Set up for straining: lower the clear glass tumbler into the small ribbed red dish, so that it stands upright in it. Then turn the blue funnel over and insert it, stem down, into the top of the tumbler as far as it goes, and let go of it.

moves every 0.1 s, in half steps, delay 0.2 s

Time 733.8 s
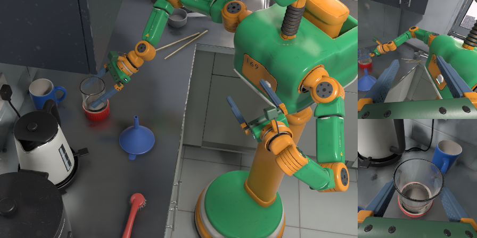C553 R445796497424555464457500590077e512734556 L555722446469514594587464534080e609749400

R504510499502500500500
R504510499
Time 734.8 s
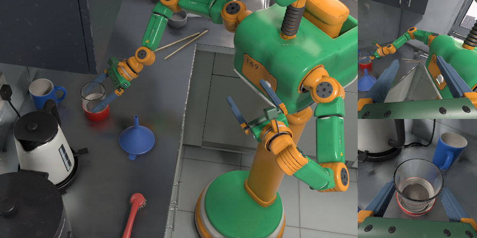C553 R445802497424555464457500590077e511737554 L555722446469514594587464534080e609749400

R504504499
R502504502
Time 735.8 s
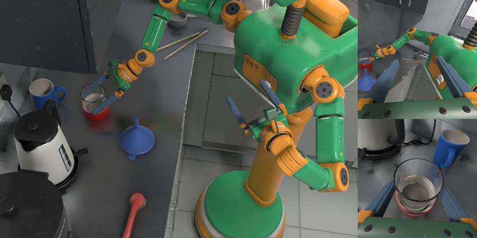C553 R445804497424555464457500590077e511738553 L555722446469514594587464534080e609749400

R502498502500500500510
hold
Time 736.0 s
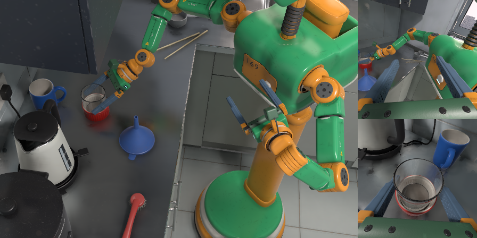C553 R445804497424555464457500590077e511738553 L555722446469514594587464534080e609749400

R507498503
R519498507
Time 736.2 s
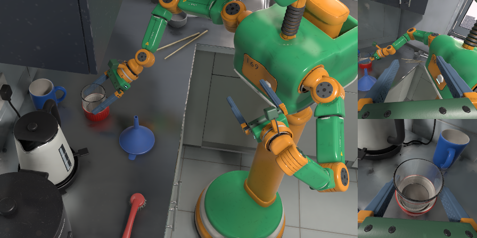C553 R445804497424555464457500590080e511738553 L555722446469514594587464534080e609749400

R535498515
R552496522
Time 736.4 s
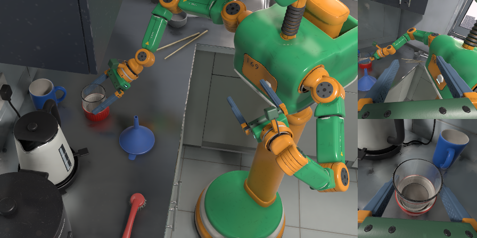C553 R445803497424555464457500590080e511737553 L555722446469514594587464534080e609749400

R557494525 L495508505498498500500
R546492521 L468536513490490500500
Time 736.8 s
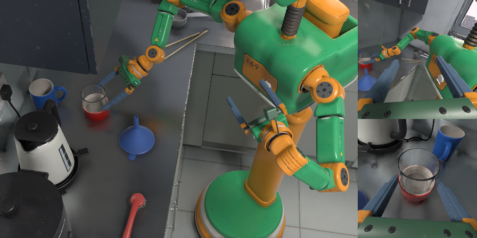C553 R455802502424555464458500591080e516735560 L553724446468515594587464535080e608750400

R515494506 L424580529481476497500
R513496504 L424580529479476497500
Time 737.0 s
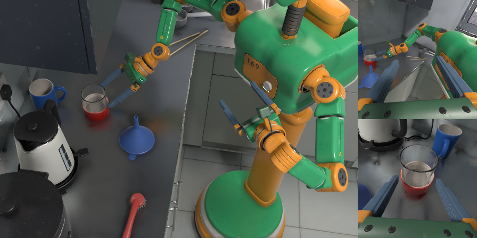C553 R457801503424555464458500591080e517735561 L548729448464520591584466541080e607751401

R511496502 L426580528477474498500
R507496503 L425580526477474498500
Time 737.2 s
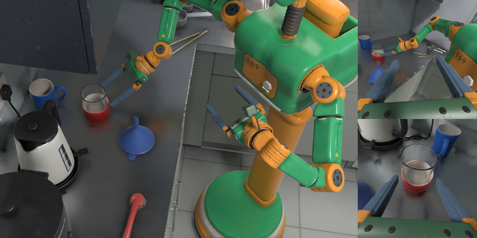C553 R459800503424555464457500590080e518734562 L538740452456528585580468552080e605754403

R506498501 L425578525478474500500
L425578523478474500500
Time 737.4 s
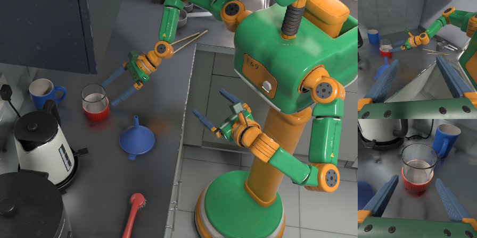C553 R460800504424555464457500591080e518734562 L532746455451533580576471558080e604755403

L425580523478474500500
L425578523478472500500
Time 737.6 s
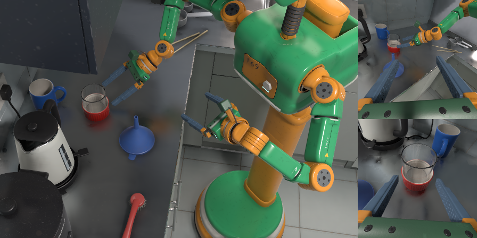C553 R460800504424555464457500591080e518733563 L524754458444539573571476567080e600757405

R502500500 L426576520476472500500
R504502499 L428574520478472500500
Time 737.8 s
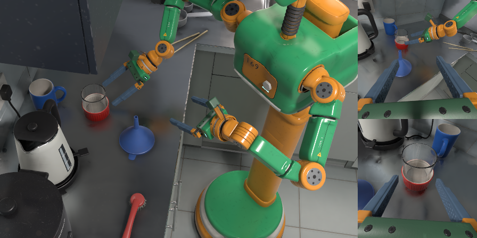C553 R460800504424555464458500591080e518734563 L516762461439545565564481574080e596759408

L434568517480474499500
L445558513482478501500
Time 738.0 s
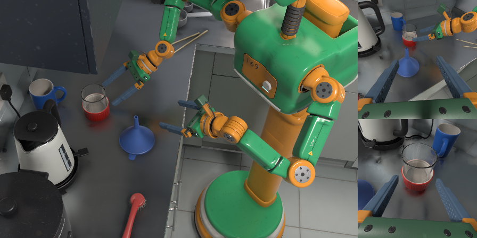C553 R460800504424555464458500591080e518734563 L507770463433550555557487581080e591761411

L459548509486484500500
R506498499 L471538507490488500500
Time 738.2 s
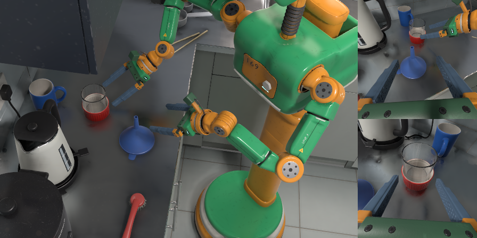C553 R460801504424555464458500591080e518734563 L500778465429554545550493587080e586763417

L481526505
L492512501498496500500
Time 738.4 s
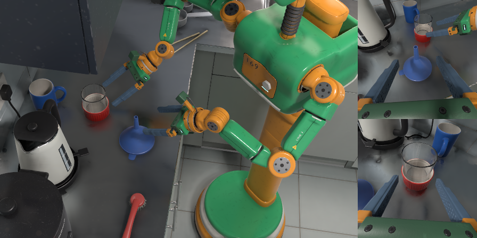C553 R460801504425555464457500590080e518734563 L494784467426556537544498590080e582765423

R504498499
hold
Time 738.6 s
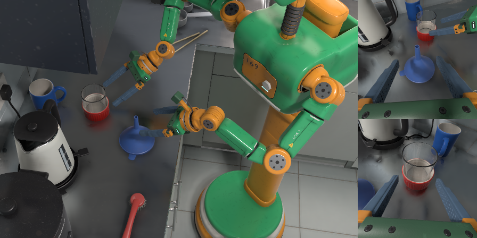C553 R461800504425555464457500590080e518734563 L492786468425557535542500591080e581766424

hold
hold
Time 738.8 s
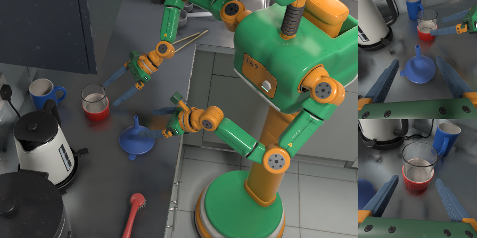C553 R461800504425555464457500590080e518734563 L492786467425557534541500591080e581766424

hold
L504500499
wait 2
L493504505500500500464
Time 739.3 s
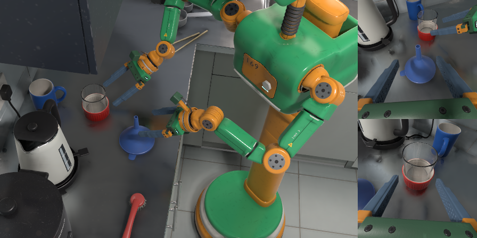C553 R461800504425555464457500590080e518734563 L492786467425557534541500591080e581766424

L480512511
L468520517
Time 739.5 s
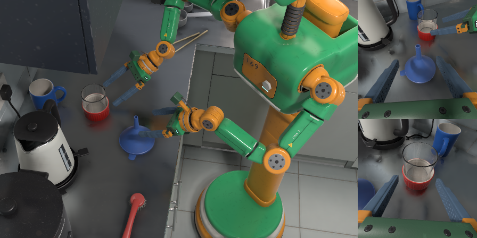C553 R461800504425555464457500590080e518734563 L492787467425557534541500591078e581766424

L463524520498502502500
L465522520
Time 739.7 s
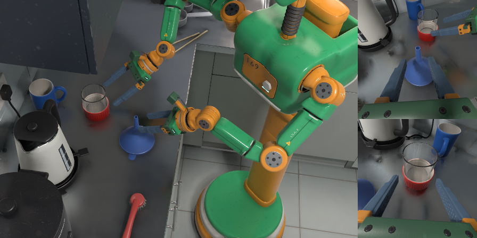C553 R461800504424555464457500590080e518734563 L489788469425557534541500591044e580765426

L472518515
L481514509
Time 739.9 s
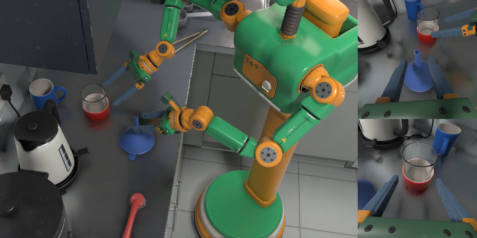C553 R461800504425555464457500590080e518734563 L484792472425557535542500591044e575764430

L489510506
L496504503
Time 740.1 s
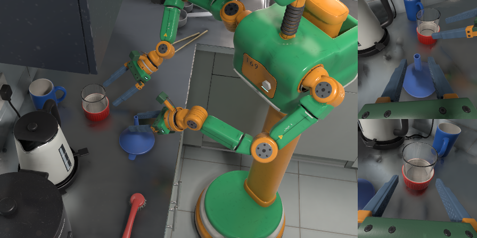C553 R461800504425555464457500590080e518734563 L481793473425557535542500591044e574764432

hold
L502498500
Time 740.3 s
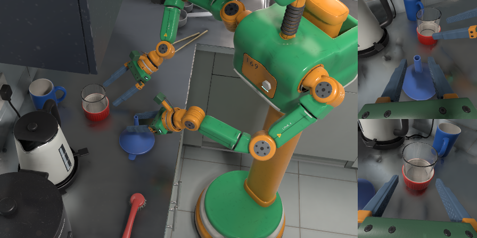C553 R461800504425555464457500590080e518734563 L480794474425556535542501591044e573764433

hold
R502498500500500502460 L502500500500500500460
L504500499500500500460
L504498499500500500460
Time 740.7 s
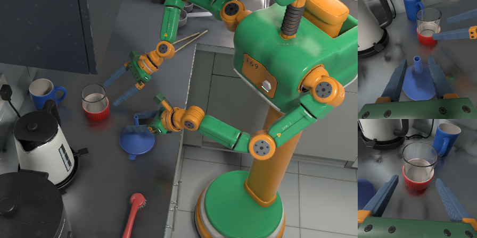C553 R461800504425555464457500590080e518734563 L480794474425556535542501591044e573764433

L504498499500500500479
hold
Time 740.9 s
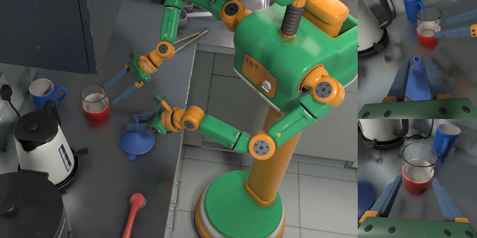C553 R461800504424554464457500590044e518734563 L480794474425557535542501591016e573763433

R508496497496500499500 L504492499
R511494492489500498500 L504486499502498500500
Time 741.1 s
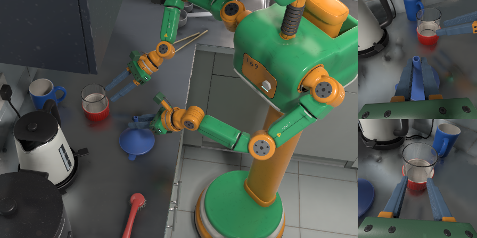C553 R461800504424554464457500590040e518734563 L480794474425557535542501591016e573763433

R514490488482502499500 L504478497506498499500
R520486485478502500500 L503474495508496499500
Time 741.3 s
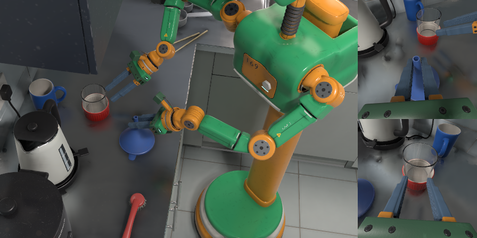C553 R461800503424554463457502590040e519733563 L480793473425557535542500591016e573763433

R527482479471500499500 L503470491513494496500
R531478477467500497500 L502470488519490495500
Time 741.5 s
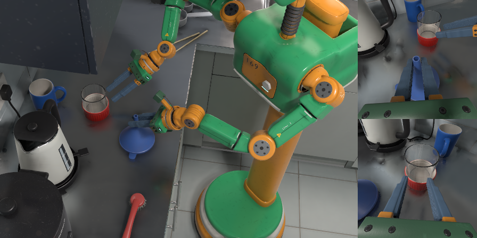C553 R462799502424553461458507590040e519733563 L480791473425556535542499591016e573763433

R533476476465500498500 L503472483527486492500
R534476474465498498500 L503476481531484491500
